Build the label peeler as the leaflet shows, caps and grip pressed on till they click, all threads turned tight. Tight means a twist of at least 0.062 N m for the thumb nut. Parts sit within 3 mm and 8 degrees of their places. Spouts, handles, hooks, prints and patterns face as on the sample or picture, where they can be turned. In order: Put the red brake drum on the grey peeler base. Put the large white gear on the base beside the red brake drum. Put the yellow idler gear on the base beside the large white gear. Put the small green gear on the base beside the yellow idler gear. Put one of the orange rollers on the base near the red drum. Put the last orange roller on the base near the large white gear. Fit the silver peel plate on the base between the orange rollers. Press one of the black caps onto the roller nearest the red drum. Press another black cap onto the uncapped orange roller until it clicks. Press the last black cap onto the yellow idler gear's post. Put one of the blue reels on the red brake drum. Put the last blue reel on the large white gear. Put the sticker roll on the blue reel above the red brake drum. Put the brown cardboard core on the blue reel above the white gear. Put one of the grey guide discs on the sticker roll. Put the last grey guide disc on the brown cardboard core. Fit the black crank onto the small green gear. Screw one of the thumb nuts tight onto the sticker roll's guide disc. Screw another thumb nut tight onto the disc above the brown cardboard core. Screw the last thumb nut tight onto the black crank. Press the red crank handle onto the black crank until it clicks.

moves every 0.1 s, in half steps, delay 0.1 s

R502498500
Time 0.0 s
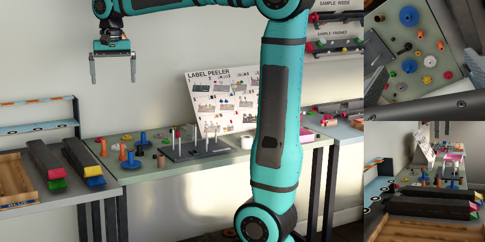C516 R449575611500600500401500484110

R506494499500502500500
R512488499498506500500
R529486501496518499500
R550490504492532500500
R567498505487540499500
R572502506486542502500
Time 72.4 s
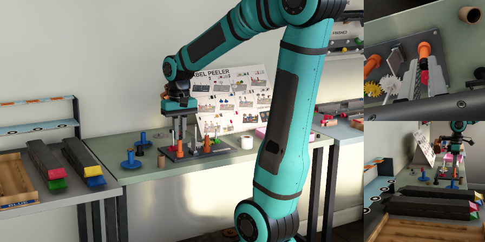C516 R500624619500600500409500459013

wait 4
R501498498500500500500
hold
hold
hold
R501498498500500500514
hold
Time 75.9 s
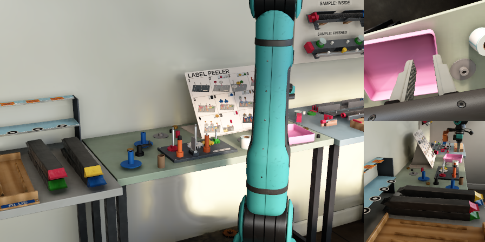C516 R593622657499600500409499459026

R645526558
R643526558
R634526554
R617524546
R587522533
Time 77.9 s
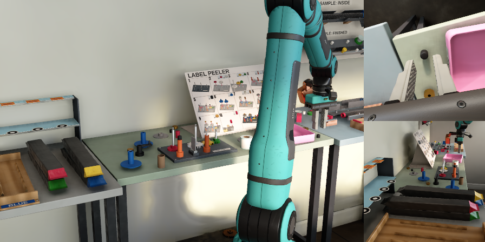C516 R630634672500600500409500459026

R498540499
R498528499
R500514498
hold
R500500498
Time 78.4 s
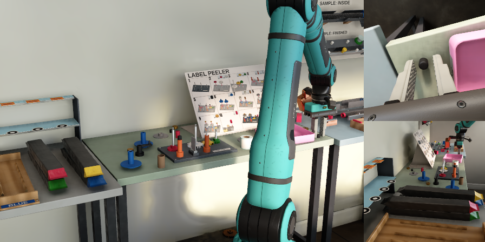C516 R630641672500600500409500459026

hold
hold
R498496499500500500474
hold
hold
R500498498
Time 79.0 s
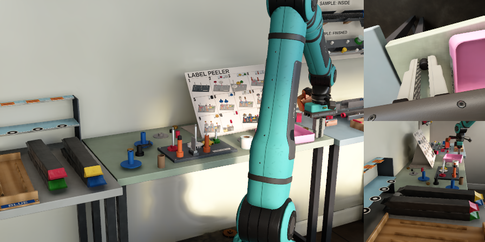C516 R630641672500600500409500459012

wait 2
R500488498
R498474499
R483452492
R458432482
R422426469
R390436456
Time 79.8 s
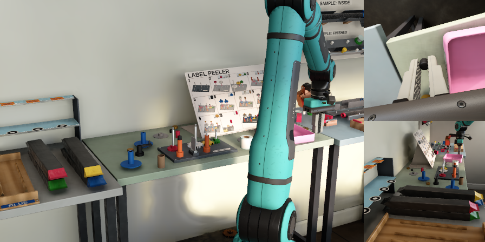C516 R626633671500600500409500459012

R367456448
R359472443
R355480442
R355484442
R353484441
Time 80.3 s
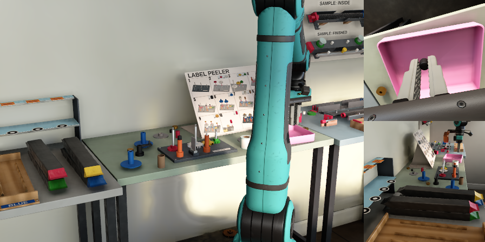C516 R597625659501600500409501459012

R355486440
R355486440
R355486442
R353484443
R353484443
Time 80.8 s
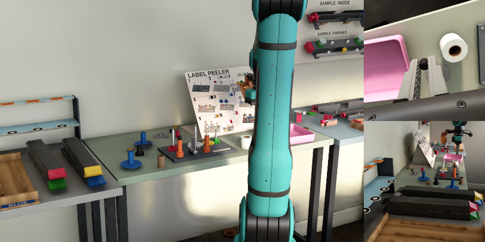C516 R565622647501600500409501459012

R355486442
R355486442
R362488445
R375492449
R403500461
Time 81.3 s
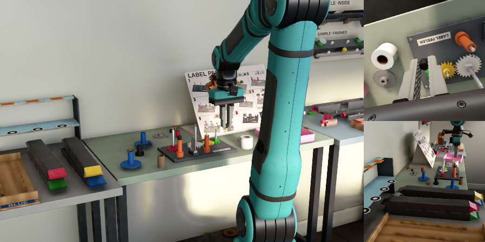C516 R534619634501600500409501459012

R433506474
R463508485
hold
hold
R498498499
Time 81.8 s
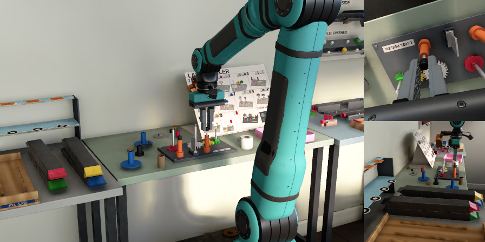C516 R523620630500600500409500459012

hold
hold
R502502500
R504506499
R504510499
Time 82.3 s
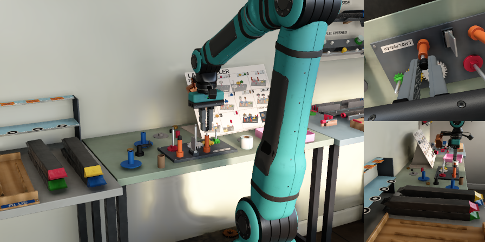C516 R523620630500600500409500459012

R501512498
R501512498
R500512498
R500512500
R500514500
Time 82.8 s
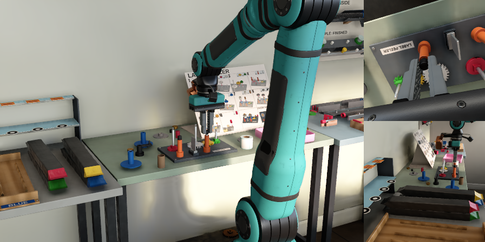C516 R523624630500600500409500459012

R500514500
R500518500
R500522500
R500528498
R500498500
hold
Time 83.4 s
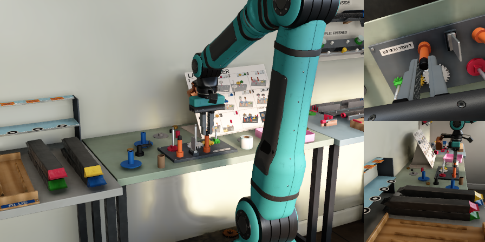C516 R523624630500600500409500459013

hold
hold
hold
hold
R500498498
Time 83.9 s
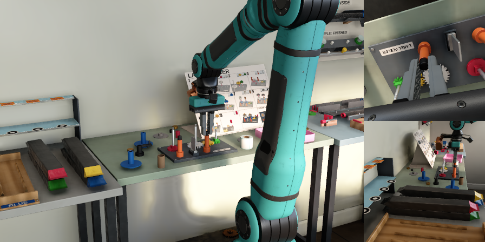C516 R523624630501600500409500459012

hold
hold
hold
R500498498498500500514
hold
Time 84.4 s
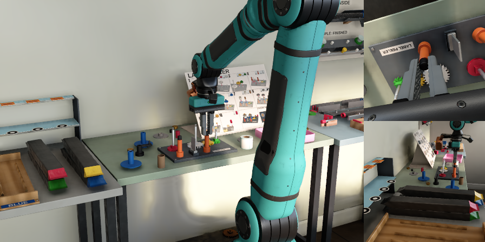C516 R523624630501600500409501459021

hold
hold
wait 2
R502494500
R500480500502500500500
R495462505502494500500
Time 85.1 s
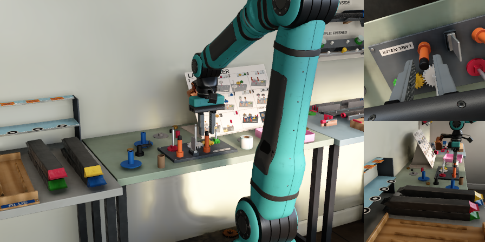C516 R523623630501600499409500459026

R481446523498478499500
R466446546493458498500
R450466571490436494500
R441494585490424492500
R437516593491416488500
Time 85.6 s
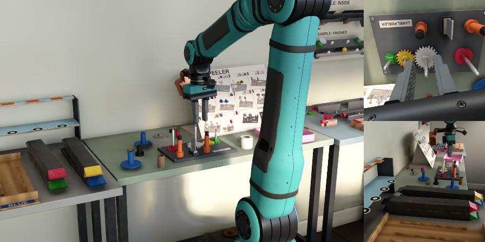C516 R517615638503600496423500436026

R438526596491416488500
R441528598493416487500
R441530600495416487500
R442530602497416486500
R444530603498416486500
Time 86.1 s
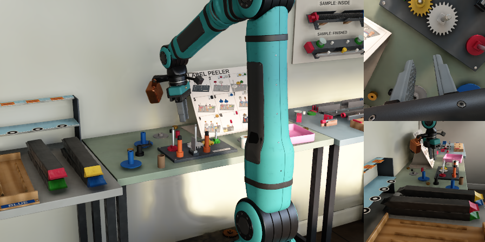C516 R502621663517598497484500401026

R446530605500416485500
R448530602503418487500
R454530592503426489500
R463526580504440491500
R477522555505458495500
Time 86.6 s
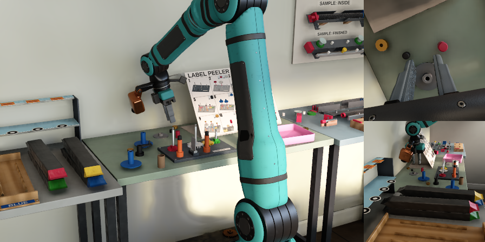C516 R490629684525596511542499409026

R488516534503474497500
R498508515
hold
hold
R501498498
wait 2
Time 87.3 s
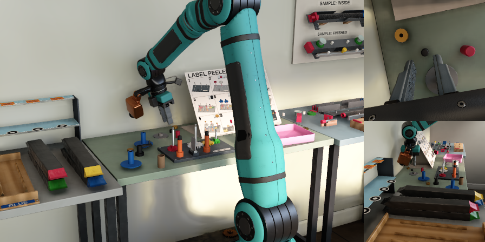C516 R489631689525596515552500415026

hold
R504496499
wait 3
R504508499
R508520500
R513538503
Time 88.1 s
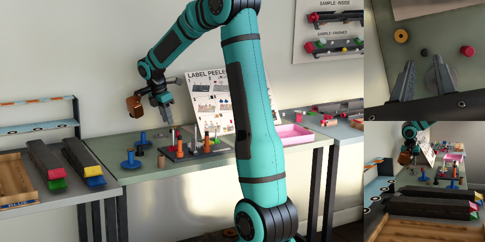C516 R489631689525596515552500415026

R514546505
R514540505
R509528504
hold
R504504499
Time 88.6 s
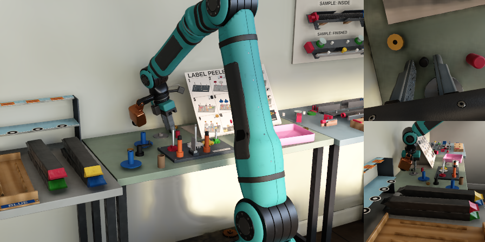C516 R491640690525596515552500414026

hold
hold
R502498500500500500474
hold
hold
hold
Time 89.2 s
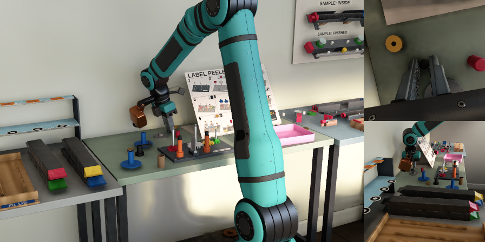C516 R492641690525596515552500414013

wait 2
R501490498
R501478498
R501458498
R501438498
R505424495500502500500
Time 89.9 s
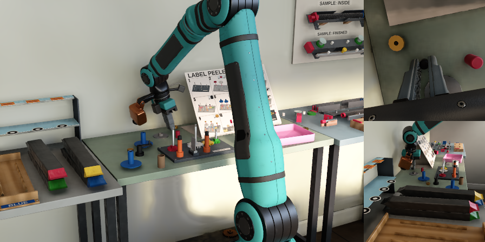C516 R492635690525596515552500415012

R508418492500504500500
R517418479500510500500
R528416464500520500500
R546424437500532500500
R565448409500548500500
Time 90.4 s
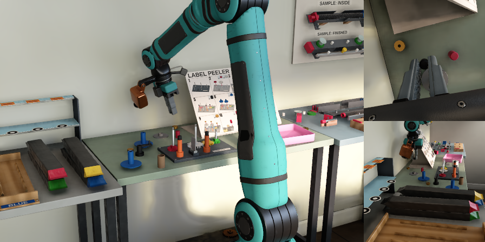C516 R496618684526596512543500409012

R581476388500558500500
R587500381500562500500
R589518380500562500500
R590534386500558500500
R582548402500550500500
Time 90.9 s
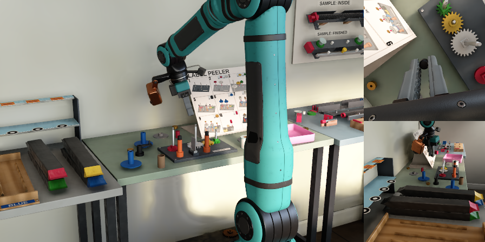C516 R512617662529596502503501400012

R568560427498536500500
R548562455498522499500
R529552476
R516532490
R507514496
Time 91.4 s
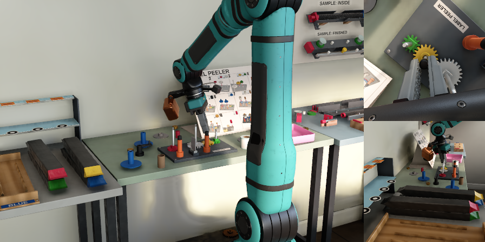C516 R524630649529596494482500402012

hold
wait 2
R500500500
R500504500
R500508500
R502510500
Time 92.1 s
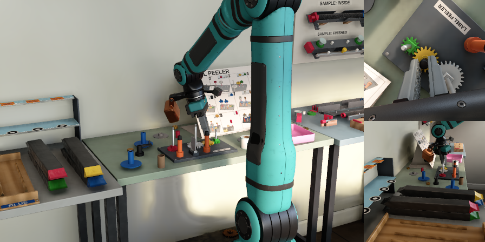C516 R525631649529596494482500402012

R501510498
R501510498
R500508498
R500510500
R500510500
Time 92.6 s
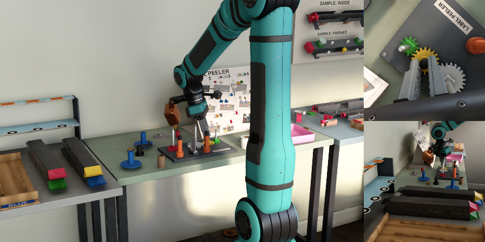C516 R525634649529596494482500402012

R502510500
R502514500
R502518500
R500520500
R500524500
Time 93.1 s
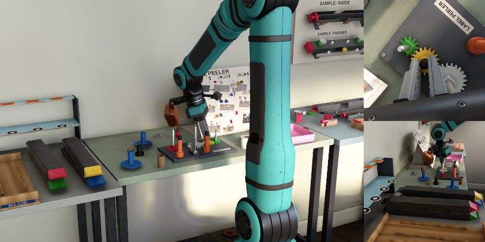C516 R525634649529595494482500402012

R500498500
hold
hold
hold
hold
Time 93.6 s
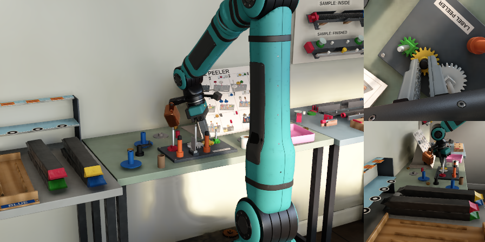C516 R525634649529595494482499402012

hold
R500498500502500501518
hold
hold
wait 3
R500494498
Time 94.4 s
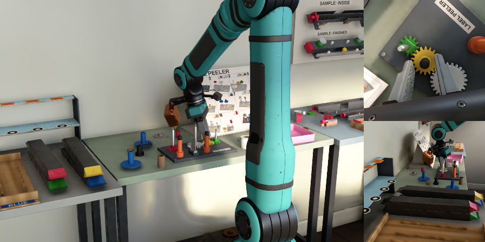C516 R525634650529596495482500402030

R498482499
R492462500
R482430503
R470402506
R460378504500500502500
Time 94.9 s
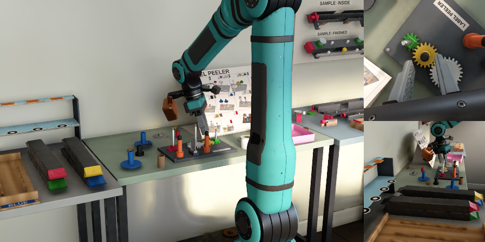C516 R522624650529596495482500402030

R447372501501500504500
R417396499501500512500
R388438498503500518500
R363492498504500522500
R355532498504500524500
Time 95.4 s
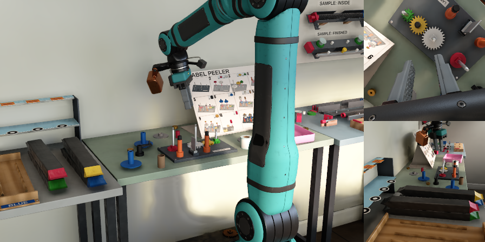C516 R506605650521598497482501402030

R353554497504500524500
R359560497504500524500
R373556496504500522500
R394550496503500520500
R427540496502500514500
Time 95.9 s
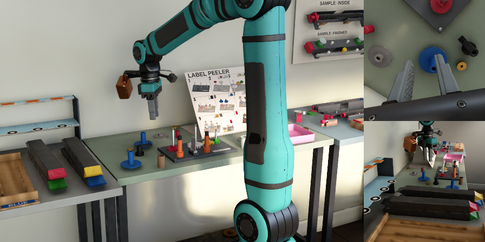C516 R475616650506600499482500402030

R456530499501500510500
R481518499
hold
hold
hold
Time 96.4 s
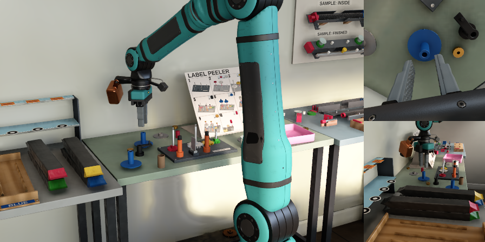C516 R467622650500600500482500402030

R502510500
R502526500
R502546500
R501556498
R501550498
R501536498
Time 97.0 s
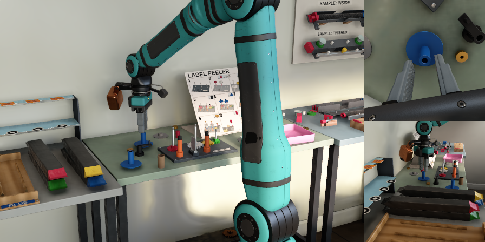C516 R467628650500600500482500402030

R502518500
hold
hold
hold
R501496498500500500470
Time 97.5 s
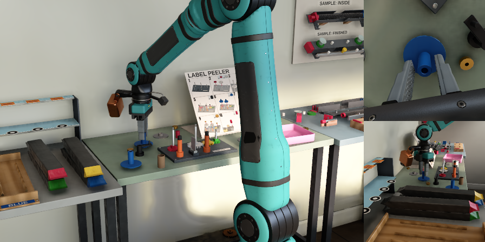C516 R467634650500600500482500402030

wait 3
R502498500
hold
R502496500
R502486500
R503470497
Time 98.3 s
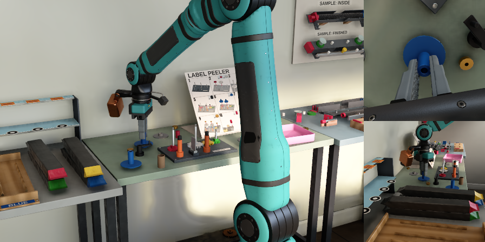C516 R467633650500600500482500402016

R511444493502502500500
R525422485502506500500
R549408473500510502500
R574406458500514500500
R592416447500516500500
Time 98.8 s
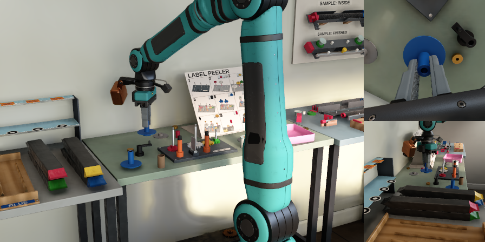C516 R474618646500600500477500403016

R599428444500518500500
R592450447500516500500
R579468455500516500500
R554490468500510498500
R530506482
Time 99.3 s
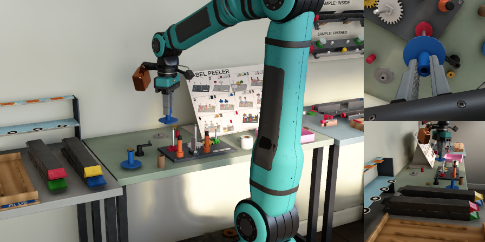C516 R493608635500600500465500406016

R513510493
hold
hold
hold
R500506498
R500516498
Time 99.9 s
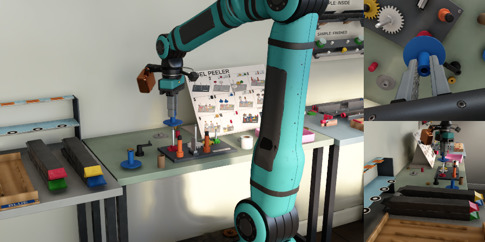C516 R494609635500600500465500406016

R500524498
R500528498
R502542500
R502556500
R502566500
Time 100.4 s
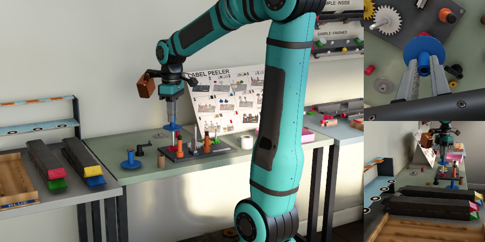C516 R494616635500600500465500406016

R500566498
R501554498
R500536498
R500516498
hold
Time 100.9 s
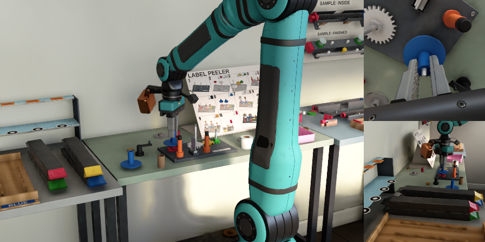C516 R494628635500600500465500406016

hold
R502508500500542500500
R502506500500576500500
R502504500500572500500
R500496498500538500500
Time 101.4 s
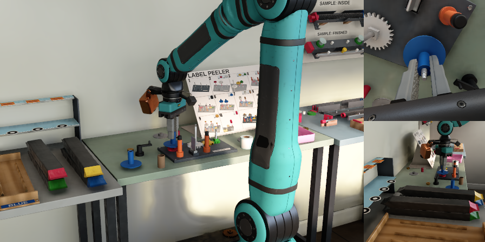C516 R494629635500600500441500419016

hold
hold
hold
R500498500500498502500
R500498500500494502500
R500502500
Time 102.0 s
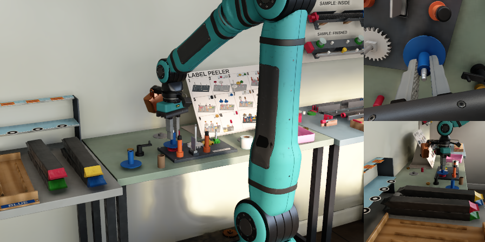C516 R494629635500600500434500425016

R500504500502494500500
hold
hold
R500498500500500500500
hold
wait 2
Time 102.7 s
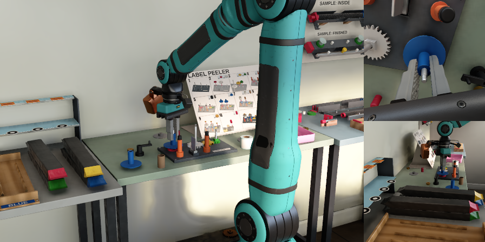C516 R494630635500600500436500423016

hold
hold
hold
R501498498500500500514
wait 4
R500486500
R500472500
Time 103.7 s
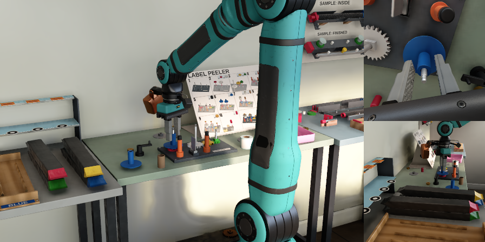C516 R494629635500600500436500423030

R500442498
R496416493
R474418470
R443440440
R418476414500502500500
